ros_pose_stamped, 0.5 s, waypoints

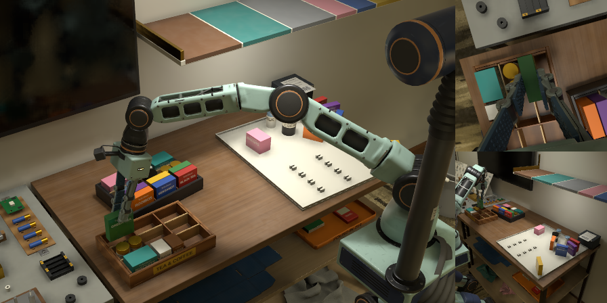R 505 548 135, 0 27 -96, 100 1 1, 22. Base. Camera -628 1072 1163, 66 -50 -56, -59 -81 3
pose: {position: {x: 0.5050, y: 0.5483, z: 0.1348}, orientation: {x: -0.696, y: -0.705, z: -0.097, w: 0.092}}
gripper: {position: 0.0222}
base: {forward: 0.0000, left: 0.0000, turn_left: 0.000}

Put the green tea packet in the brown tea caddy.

pose: {position: {x: 0.5058, y: 0.5492, z: 0.1161}, orientation: {x: -0.696, y: -0.705, z: -0.097, w: 0.092}}
gripper: {position: 0.0186}
